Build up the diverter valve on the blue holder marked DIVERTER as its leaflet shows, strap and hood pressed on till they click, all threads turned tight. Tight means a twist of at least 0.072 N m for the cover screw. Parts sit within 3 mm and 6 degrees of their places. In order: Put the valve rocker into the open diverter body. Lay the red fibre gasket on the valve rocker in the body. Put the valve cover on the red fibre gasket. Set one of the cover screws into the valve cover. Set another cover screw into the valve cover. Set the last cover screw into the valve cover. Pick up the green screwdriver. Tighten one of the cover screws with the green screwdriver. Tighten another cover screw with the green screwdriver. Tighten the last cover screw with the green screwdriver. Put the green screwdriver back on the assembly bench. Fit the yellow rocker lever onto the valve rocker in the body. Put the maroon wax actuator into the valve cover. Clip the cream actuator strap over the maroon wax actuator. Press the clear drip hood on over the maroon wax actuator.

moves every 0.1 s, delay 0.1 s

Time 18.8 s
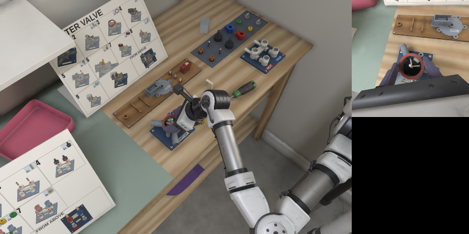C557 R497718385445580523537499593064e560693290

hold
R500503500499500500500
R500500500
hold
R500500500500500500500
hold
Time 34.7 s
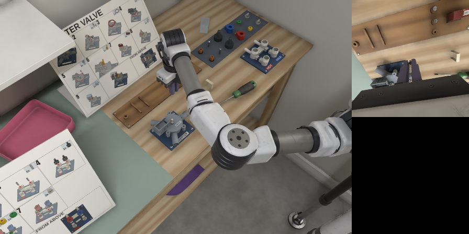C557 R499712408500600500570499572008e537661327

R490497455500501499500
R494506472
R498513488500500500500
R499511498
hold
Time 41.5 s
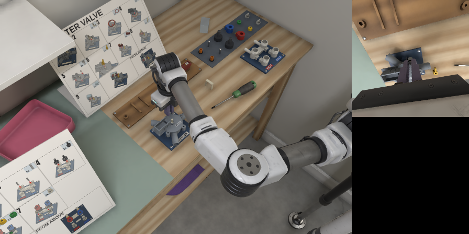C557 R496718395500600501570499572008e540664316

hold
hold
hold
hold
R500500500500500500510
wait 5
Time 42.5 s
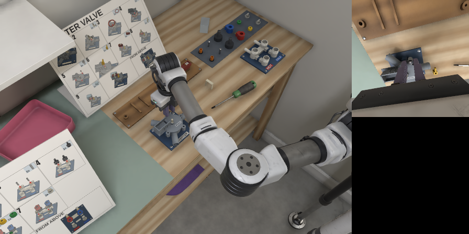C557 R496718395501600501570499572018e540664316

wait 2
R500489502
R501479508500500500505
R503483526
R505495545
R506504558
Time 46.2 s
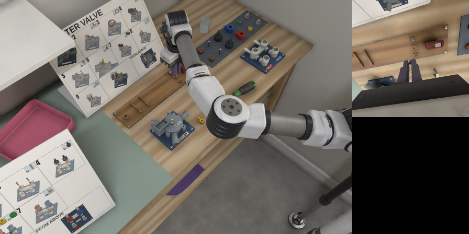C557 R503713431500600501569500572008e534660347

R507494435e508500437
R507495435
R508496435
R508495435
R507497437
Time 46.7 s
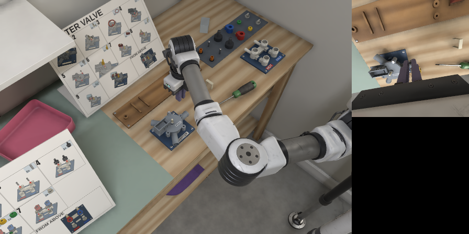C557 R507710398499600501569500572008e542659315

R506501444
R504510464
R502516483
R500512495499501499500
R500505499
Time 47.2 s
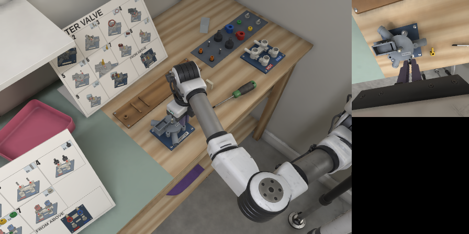C557 R508714382500600500570500572008e549662301

hold
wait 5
R499501499501500500500
R499503499
R500505499
R500506500
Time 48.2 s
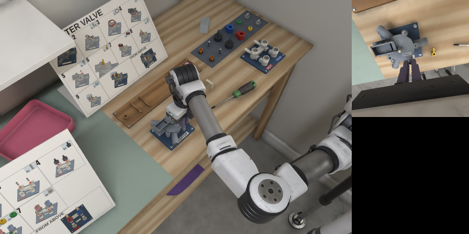C557 R508715381500600501570499572008e549663301

R500506500
R500505500
R500505500
R500505500
hold
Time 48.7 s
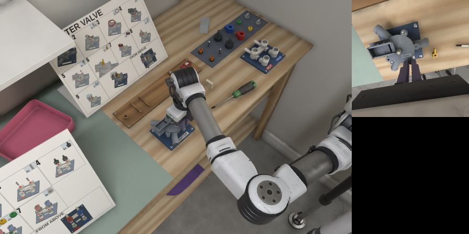C557 R508718381500600501570499572008e549664301

R500503500
R500500500
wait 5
R500500500500500500510
hold
hold
hold
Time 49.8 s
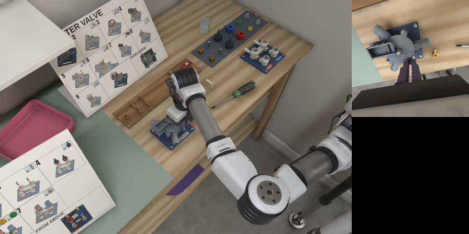C557 R508718381500600501570499572017e549664301

hold
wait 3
R500489500
R499478503500500500505
R496473517
R494478534
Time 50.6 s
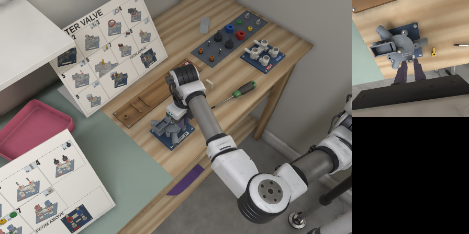C557 R508712382500600501570499572018e548660303

R492491548
R490503555
R489510558
R490511559
R490512559499500501500
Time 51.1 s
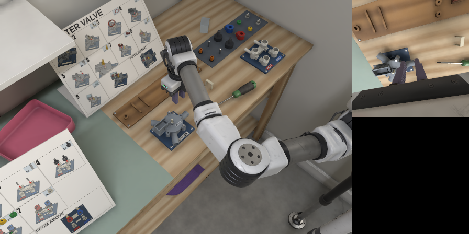C557 R503710409501600501570499572023e537659329

R489511559
R489511559
R490512557
R490514553
R491515546
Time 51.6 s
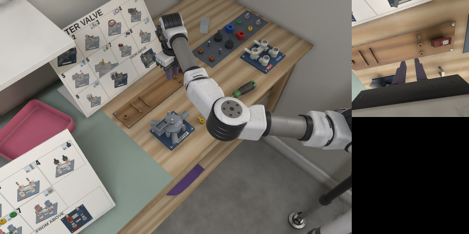C557 R498716439501600500570499572023e534663360

R494518529
R497518512
R499512501
R500505500500500501500
hold
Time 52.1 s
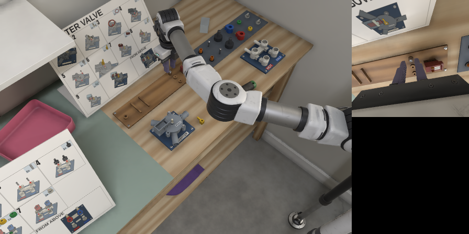C557 R496724449501600500570500572023e535666369

hold
hold
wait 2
R500506500501500500496
R501512500501500500477
R501510500
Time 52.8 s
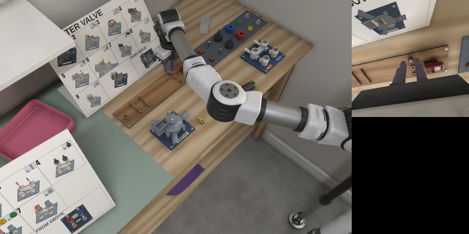C557 R496725449500600500570500572023e535668368

hold
hold
hold
hold
R500488498
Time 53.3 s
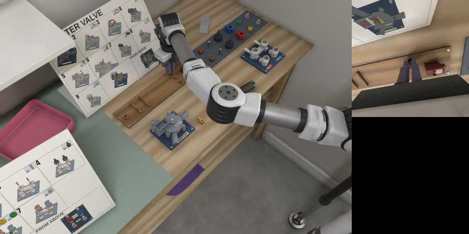C557 R496727450500600500570500572008e535668368

R500476493
R499472474500500499500
R499477453
R498482440
R499486437
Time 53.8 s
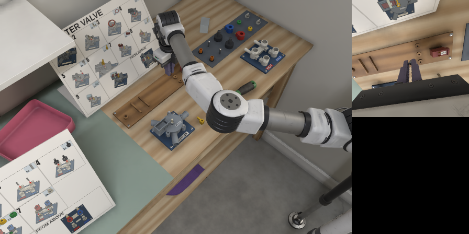C557 R496715433500600501570499572008e534661351

R499488436e505496440
R499488436
R498488435
R499487435500500499500
R499488435
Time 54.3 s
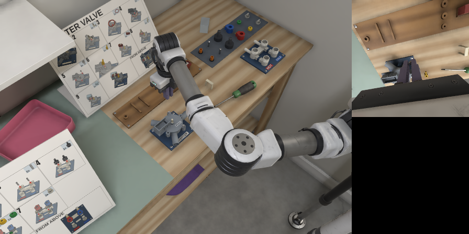C557 R495709400500600501570499571008e539659321

R499491437
R499501446
R499512459
R500520477
R500521492
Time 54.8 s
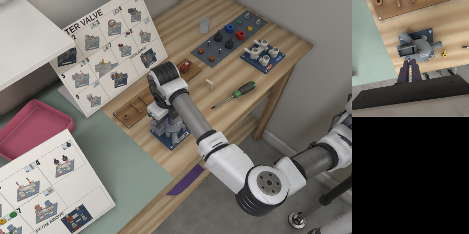C557 R495711375501600501570499571008e548660303

R500514499
hold
hold
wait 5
R500501501
R500503501
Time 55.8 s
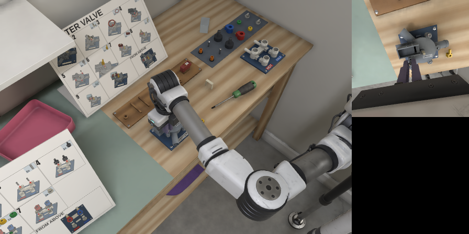C557 R495714375501600501570499572008e548662302

R500505500
R500506500
R500506500
R500506500
R500506500
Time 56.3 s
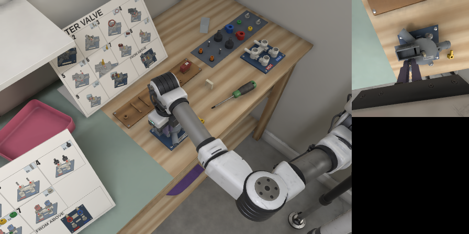C557 R495717375501600501570499572008e548663302

R500504500
hold
hold
R500500500
hold
hold
hold
R500500500500500500510
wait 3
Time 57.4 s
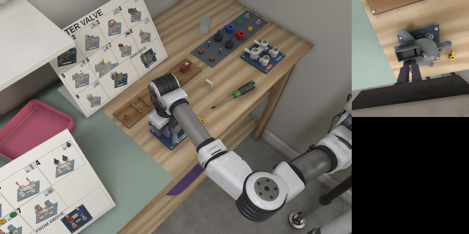C557 R495718375501600501570499572008e548663302

hold
hold
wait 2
R500489500
R502478502500499501534
R514473511502494503500
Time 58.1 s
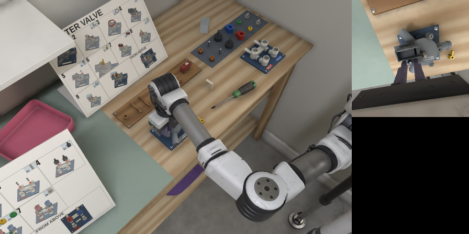C557 R495715375501600501570499572018e548661302

R528478522504487504500
R539488531506481507500
R545499536506477509500
R548505537505476509500
R548506537505476509500
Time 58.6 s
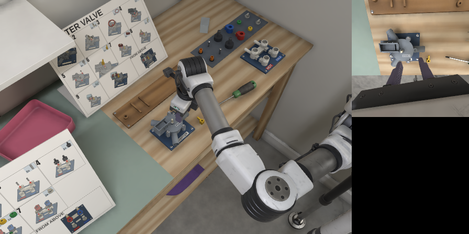C557 R512708389487599506546500589052e550655301

R547507536504476510500e489488523
R547507535503475510500e485484535
R547506535502475510500e482480549
R547505534501476511500
R548506534500476511500
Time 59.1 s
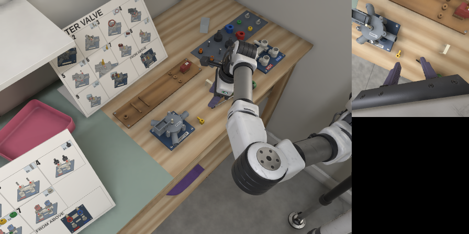C557 R537712408467594501504500600052e542646323

R548506533499476510500
R548505533498476510500
R547505532497476510500
R545507530496476510500
R540510527496479509500
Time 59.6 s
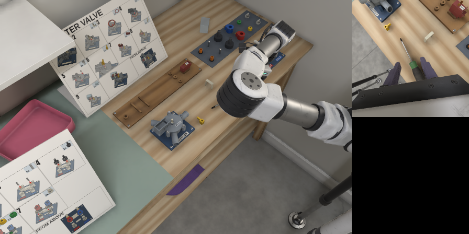C557 R562715425453586480462500592052e542640370

R525514517498487505500
R511517507
R502512501500499500500
hold
hold
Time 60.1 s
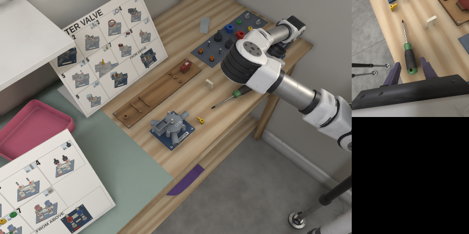C557 R571721432452582470447500585052e545644384

hold
hold
hold
hold
hold
R500508498500500500492
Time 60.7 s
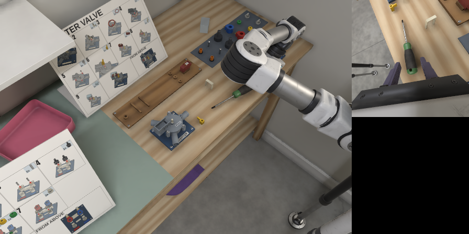C557 R571721432452582470447500585052e545644384

R500516497
R500518498
R500515500
R500508500
R500503500
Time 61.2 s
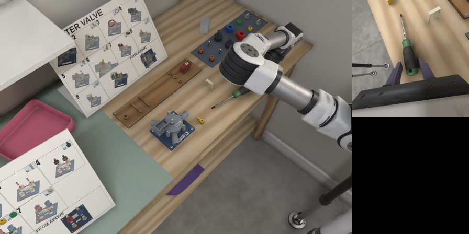C557 R571728431452582470447500585044e544648385

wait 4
R500501500
R500504500
R500506500
R500506500
R500506500
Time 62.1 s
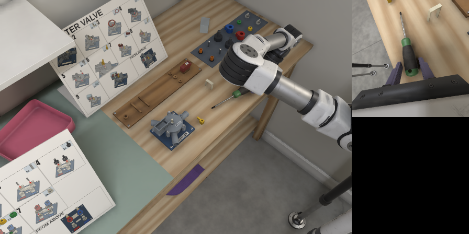C557 R571730431452582470447500585044e544649386

R500506500
hold
R500500500
hold
hold
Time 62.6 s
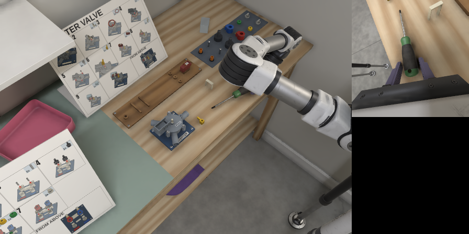C557 R571731431452582470447500585044e544649386

hold
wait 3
R500499500500500499460
R499499500500500499460
R499499500500499500460
hold
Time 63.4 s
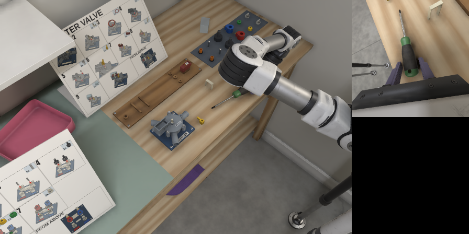C557 R571731431452583470447501585044e544649385

hold
hold
hold
hold
R500500500500501500466
hold
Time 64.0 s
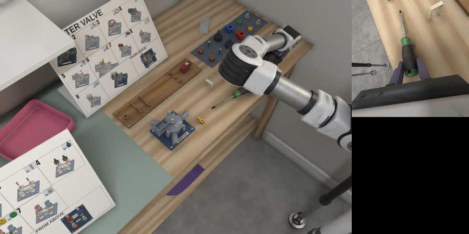C557 R571731431452582469447500585032e544649386

hold
hold
R500487500
R500471500
R498454499
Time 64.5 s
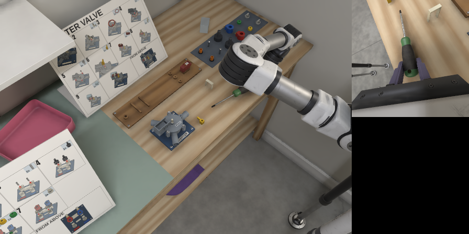C557 R571725431452583470447500585032e544646384

R494444498500499500500
R484443493502498497500e499473464
R473450488505496493500e493483448
R467462484512491482500e485501425
R465470484520486471500e482522411
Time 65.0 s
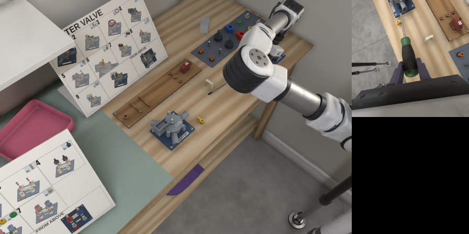C557 R561699426465590475442500582032e542636361

R460472484526484468500e486538407
R455472483528484470500e495545414
R452473482528484473500e502549427
R450473483529484475500e506551442
R449473484530485477500e508553455
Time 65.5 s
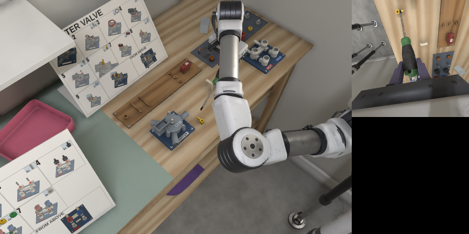C557 R538684417518596523421500562032e540659320

R449473484532485478500e510553464
R452479485532485480500
R458489487529487484500
R471510491518492491500
R482528494
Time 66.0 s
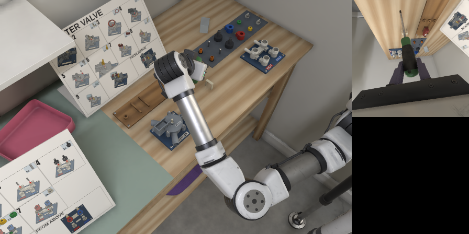C557 R515677409533563571409500542032e546684306

R493533498
R498527499500500500500
R501515500
hold
hold
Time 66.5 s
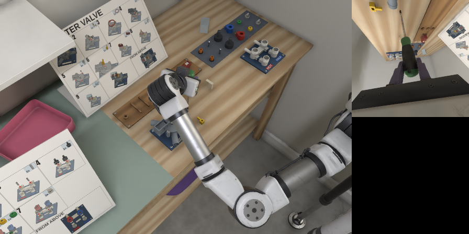C557 R513688408533562572409500542032e548691305

R500499500
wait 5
R500501500500500500507
R500503500
R500505500
R500506500
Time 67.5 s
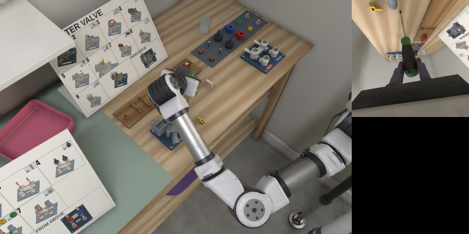C557 R513689408533562571409500542032e548692305

R501506500
R500500500
hold
hold
hold
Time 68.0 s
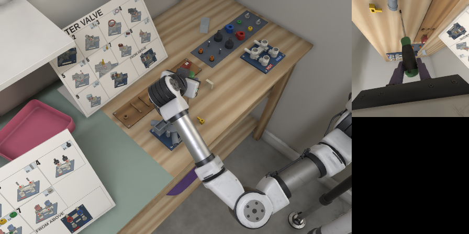C557 R513690409533562571409500542033e548692305

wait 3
R500501500
R500503500499500500500
R500503499494500502500
R500504499488500505500
R500505499482500508500
R499505499478500510500
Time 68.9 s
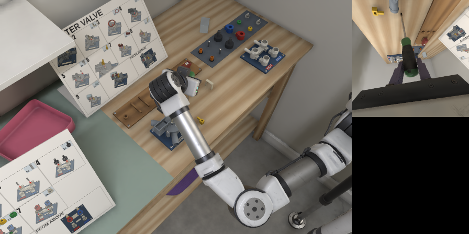C557 R513690408529570565409500541033e546684306

R498506498475500511500
R498505498474500511500
R499505498474500511500
R499505497475500512500
R498506497477501511507
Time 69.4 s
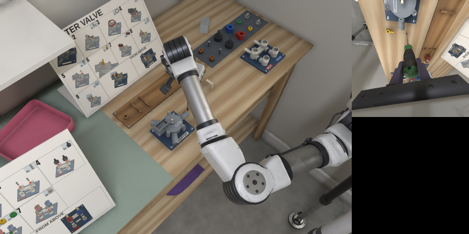C557 R513691408513595529409500541032e541661314

R498509497479501509500
R498511498484500507500
R499511498489500505500
R499510499494500503500
hold
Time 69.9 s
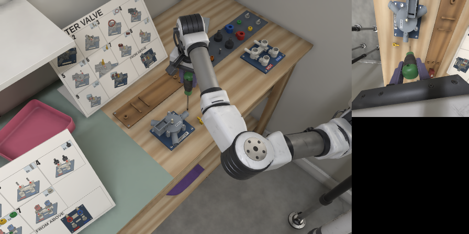C557 R513693407500600501409500542031e540652322

hold
hold
hold
R500507500
hold
hold
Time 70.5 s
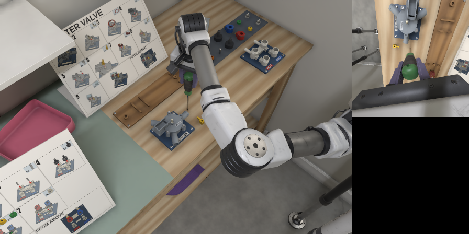C557 R513694407500600500409500542031e540652323

R500501500500500499490
R500496500
R500492500
R500490500
R500494500e502491501
Re502494499
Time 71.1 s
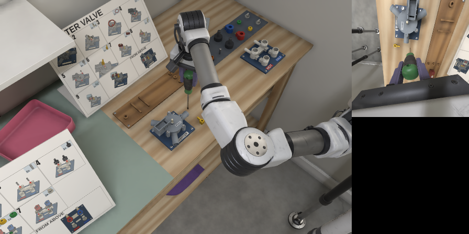C557 R513691407500600500409500542031e541649323

R500499500
hold
hold
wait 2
R500487500
R497474498500498500500
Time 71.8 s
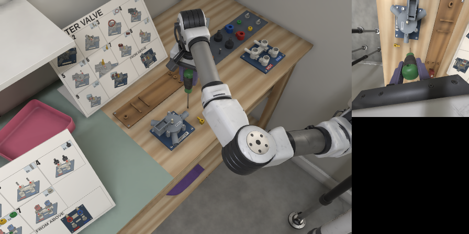C557 R513690407501600500409501542031e541648323

R485465491499488501500
R472465482499477501500
R462472475499468501500
R461483473498466500500
R472499482499477500500
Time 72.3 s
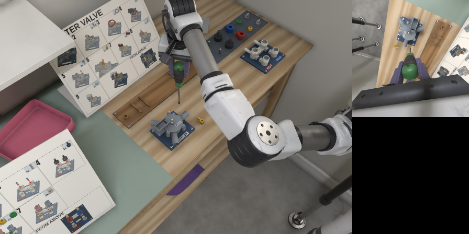C557 R501675399500600499400500507031e544639324

R487511492
R496512498
hold
hold
hold
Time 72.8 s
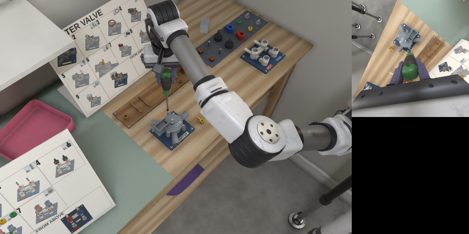C557 R495677395501600498400500494031e543640324

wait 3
R501501500
R503503500
R504504500
R503504500
R501505500
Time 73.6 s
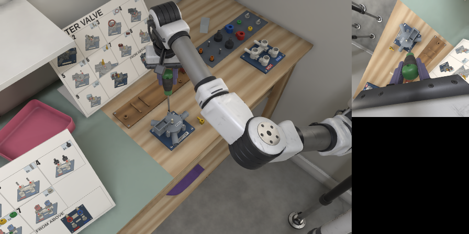C557 R496679395501600498400500494031e544641323

R500506500
R500506500
R500500500
hold
hold
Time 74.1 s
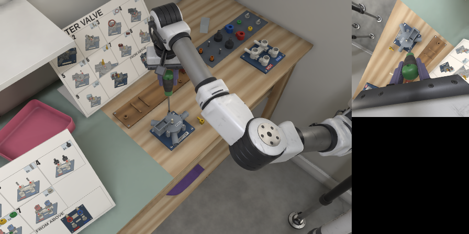C557 R496679395500600498400500494031e544641323

hold
R500500500
hold
R500501500499501499500
R500504500
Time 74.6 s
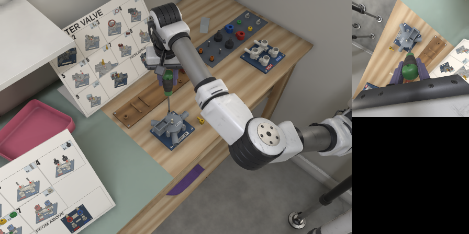C557 R496679396500600498400500494031e544641323

R500506500499511499500
R501507500500533499500
R501507500500551498500
R501507500500559498500
R501507500500560499500
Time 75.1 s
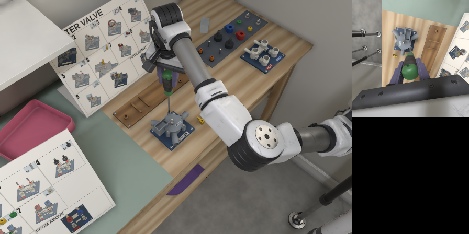C557 R497679396499600498416500554031e543644323

R501507499500560499500e501504494
R500507498500560498500e501503495
R500507498500560498500
R500507499500560499500e499508496
R500507498500559499500e501501496
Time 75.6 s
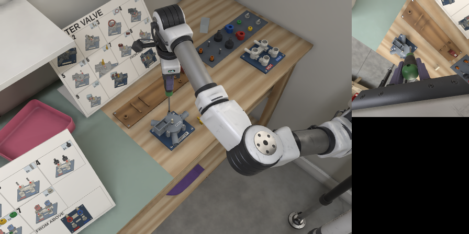C557 R497679395498600500507500600031e543646321

R499506499500559499500e500503497
R499506499500560499500e498506499
R498506499500560499500e500501499
R498506499500560499500e500502499
R498506500500560499500e498507500
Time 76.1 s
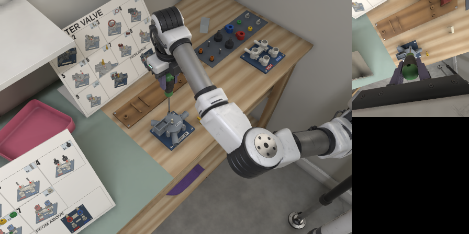C557 R497679394500600502591499542031e543646320

R498506500500560499500e499501501
R498506500500559499500e500501500
R499506500501559499500e499503501
R498506501500560499500e500500502
R499506502500560499500e498501504
